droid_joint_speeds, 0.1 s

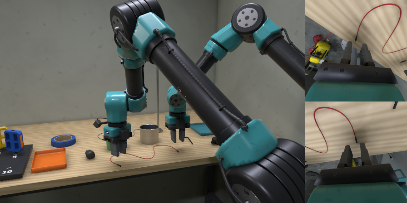R joints -19 47 106 -32 38 67, 612 -77 62, -1 -1 -100, -35 -94 1, 24. L joints -8 45 103 -32 40 46, 643 191 61, -1 0 -100, 21 -98 0, 24. Camera -209 638 458, 80 -57 -21, -58 -81 -1

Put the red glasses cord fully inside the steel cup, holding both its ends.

[0.04, 0.08, 0.17, -0.18, -0.24, -0.14, 0.75, 0.03, 0.09, 0.17, -0.20, -0.23, 0.30, 0.75]
